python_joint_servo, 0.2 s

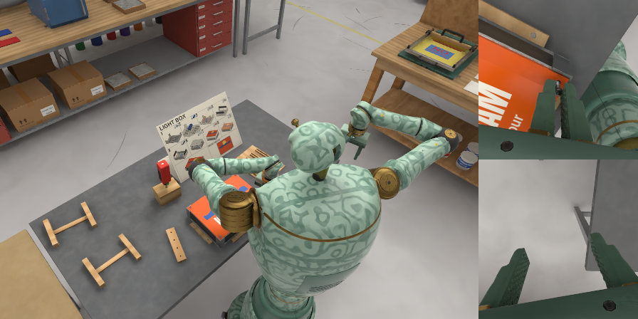R joints 131 76 -116 134 -113 111 -114, 320 -312 310, -1 1 -100, 72 69 0, 66. L joints 72 16 -96 110 -147 104 17, 329 15 92, 0 0 -100, -72 -69 0, 8. Torso joints 394. Base. Camera -502 430 1305, 65 -22 -73, -26 -96 5
right.servo_j([2.287, 1.321, -2.016, 2.338, -1.965, 1.941, -1.983])
right.gripper.move(0.066)
left.servo_j([1.257, 0.287, -1.682, 1.918, -2.566, 1.810, 0.291])
left.gripper.move(0.008)
torso.move(0.394)
base.move(0.000, 0.000, 0.000)

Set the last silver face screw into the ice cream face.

left.servo_j([1.252, 0.288, -1.686, 1.915, -2.571, 1.805, 0.292])
left.gripper.move(0.000)
